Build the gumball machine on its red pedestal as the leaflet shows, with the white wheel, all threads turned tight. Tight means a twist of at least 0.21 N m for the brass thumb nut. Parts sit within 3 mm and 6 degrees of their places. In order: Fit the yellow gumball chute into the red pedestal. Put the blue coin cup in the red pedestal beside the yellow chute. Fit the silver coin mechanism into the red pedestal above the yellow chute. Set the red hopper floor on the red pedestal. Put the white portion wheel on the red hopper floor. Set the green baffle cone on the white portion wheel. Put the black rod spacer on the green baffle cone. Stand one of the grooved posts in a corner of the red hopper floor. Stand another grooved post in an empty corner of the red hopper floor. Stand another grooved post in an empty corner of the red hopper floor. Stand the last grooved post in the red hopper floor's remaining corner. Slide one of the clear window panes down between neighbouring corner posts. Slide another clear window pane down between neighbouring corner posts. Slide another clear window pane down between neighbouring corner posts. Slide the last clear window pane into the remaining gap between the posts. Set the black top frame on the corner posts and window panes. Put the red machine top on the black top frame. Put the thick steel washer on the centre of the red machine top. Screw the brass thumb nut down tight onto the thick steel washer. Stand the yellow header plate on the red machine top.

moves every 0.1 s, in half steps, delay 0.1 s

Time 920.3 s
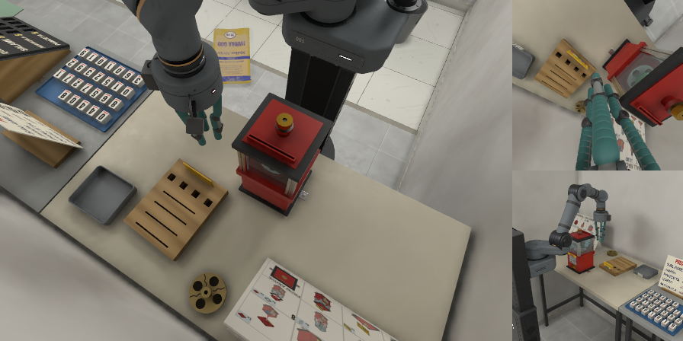C565 R465629329501600500561499579026e490534380

R453592503
R458594501499496502500
R467592499
R475588499498498501500
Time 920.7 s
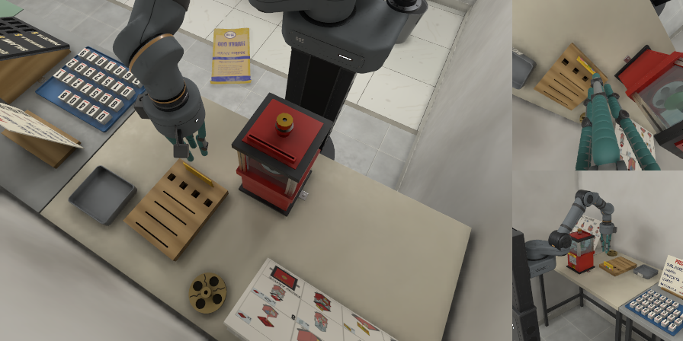C565 R457650329500600501559499581026e482543374

R485574500498498501500e480542488
R496554501
R500532500
R502514499
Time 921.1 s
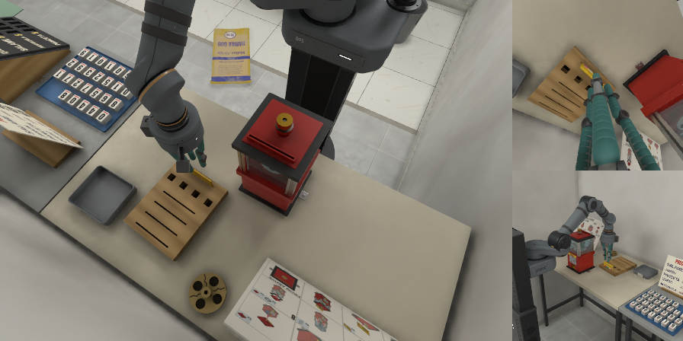C565 R455660330500600500558500581026e479551371

hold
hold
R500498500
hold
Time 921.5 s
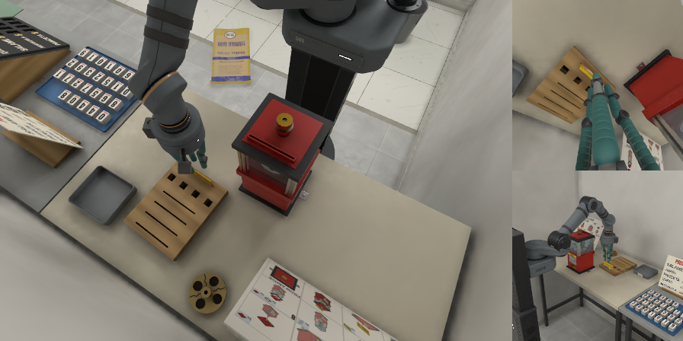C565 R455660329500600500558500581026e479551371

hold
hold
R498514493
R497528489
R498538493
